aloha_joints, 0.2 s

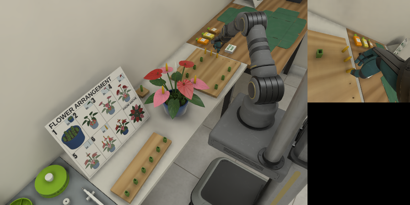R joints 49 52 -1 81 5 10 -5, 450 -434 79, 0 0 -100, 66 -75 0, 22, tips 13 22 105, 18 57 105, 4 57 105. Torso joints 575. Base. Camera -40 738 980, 45 -51 -74, -79 -60 -7
[0.847, 0.902, -0.021, 1.413, 0.088, 0.181, -0.084, 0.27, 0.013, 0.022, 0.105, 0.018, 0.057, 0.105, 0.004, 0.057, 0.105, 0.575, 0.000, 0.000, 0.000]

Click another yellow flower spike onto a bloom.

[0.863, 0.975, -0.006, 1.388, 0.086, 0.132, -0.096, 0.28, 0.013, 0.022, 0.105, 0.018, 0.057, 0.105, 0.004, 0.057, 0.105, 0.575, 0.000, 0.000, 0.000]
